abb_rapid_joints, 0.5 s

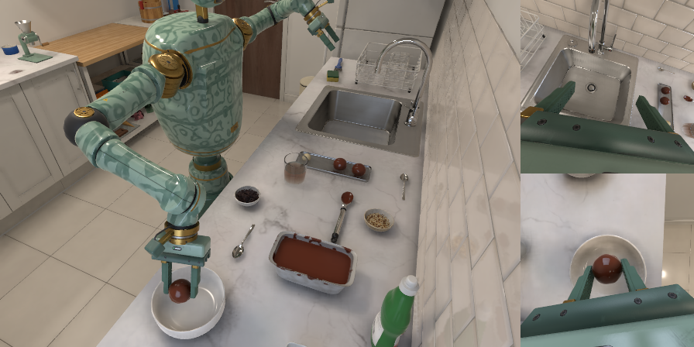R joints 64 90 -72 87 -138 84 55, 377 -687 96, 10 -41 -91, -97 -24 0, 49. L joints 66 91 -31 136 -133 97 21, 417 381 330, 71 6 -70, 8 -100 0, 110. Torso joints 383. Base. Camera 687 -973 716, -31 72 -62, 91 40 0
T_ROB_R: MoveAbsJ [64.1,90.5,-72.0,86.7,-138.4,84.1,54.9], vmax, fine, tool0;
T_ROB_R: g_MoveTo 48.8;
T_ROB_L: MoveAbsJ [65.6,90.6,-31.5,135.9,-133.2,97.1,21.0], vmax, fine, tool0;
T_ROB_L: g_MoveTo 110.0;
Set_torso [383.4];
Set_base [0.0,0.0,0.0];

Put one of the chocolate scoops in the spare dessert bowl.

T_ROB_R: MoveAbsJ [57.9,85.0,-75.3,77.4,-133.9,70.6,60.1], vmax, fine, tool0;
T_ROB_R: g_MoveTo 46.6;
